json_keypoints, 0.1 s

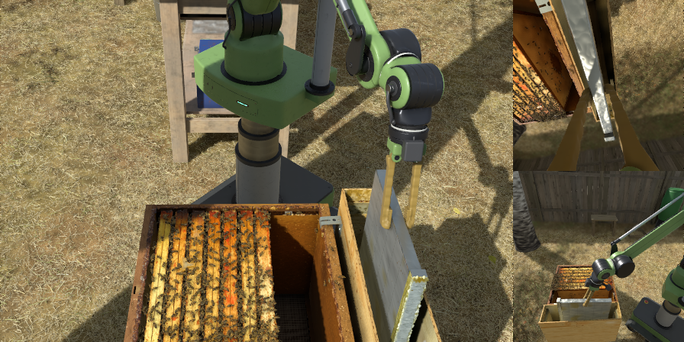R 437 737 974, 22 21 -95, -70 71 0, 24. Camera 1196 1056 1733, -57 -51 -64, -68 73 2
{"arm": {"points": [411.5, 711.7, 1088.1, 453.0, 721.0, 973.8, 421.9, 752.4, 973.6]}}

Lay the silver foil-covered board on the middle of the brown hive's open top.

{"arm": {"points": [411.4, 710.8, 1105.3, 452.2, 721.1, 991.0, 422.7, 750.8, 990.7]}}
